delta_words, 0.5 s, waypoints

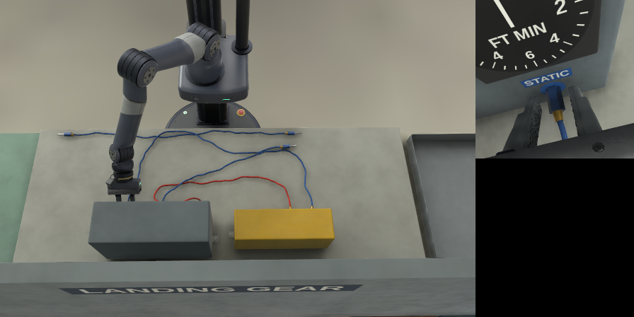R -391 1498 503, 2 65 -76, -100 0 -3, 34. Base. Camera 1547, 1 90 43, 100 -1 0

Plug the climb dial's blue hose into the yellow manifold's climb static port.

R up 10 away 8 cw 1 open 2 B501500500
